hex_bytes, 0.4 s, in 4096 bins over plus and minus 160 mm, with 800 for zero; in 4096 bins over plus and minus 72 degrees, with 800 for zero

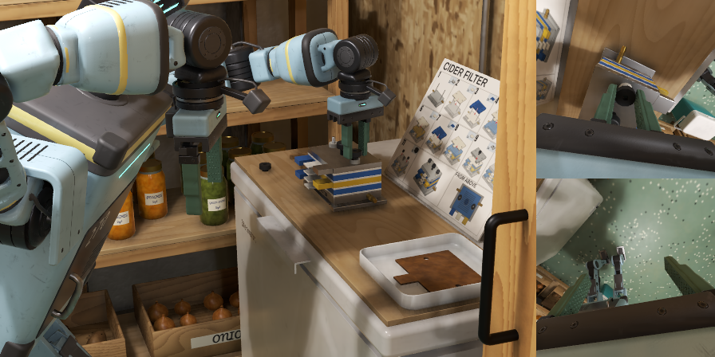R -100 446 1144, 0 100 0, -17 0 -99, 110. L 165 615 1774, 0 100 0, -86 0 -50, 28. Base. Camera 748, -1 35 94, 100 3 0

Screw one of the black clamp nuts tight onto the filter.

8008008008008008000008007FE8028057FDDA5FFF800800800
